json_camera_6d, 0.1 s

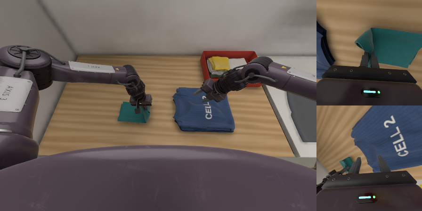R 222 -46 663, -35 24 90, 79 60 15, 50. L -79 17 753, 13 46 88, -99 0 15, 7. Base. Head 0 62. Camera 746, 0 -47 -88
{"right": {"position": [0.222, -0.046, 0.663], "rotation": [0.501, -0.765, 0.404, 0.790, 0.595, 0.148], "gripper": 0.050}, "left": {"position": [-0.079, 0.017, 0.753], "rotation": [-0.066, 0.886, -0.459, -0.989, 0.003, 0.148], "gripper": 0.007}, "base": [0.000, 0.000, 0.000], "head": [0.001, 1.082]}

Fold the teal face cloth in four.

{"right": {"position": [0.222, -0.046, 0.663], "rotation": [0.501, -0.765, 0.404, 0.790, 0.595, 0.148], "gripper": 0.050}, "left": {"position": [-0.098, 0.011, 0.745], "rotation": [-0.066, 0.883, -0.464, -0.979, 0.031, 0.200], "gripper": 0.005}, "base": [0.000, 0.000, 0.000], "head": [0.001, 1.081]}
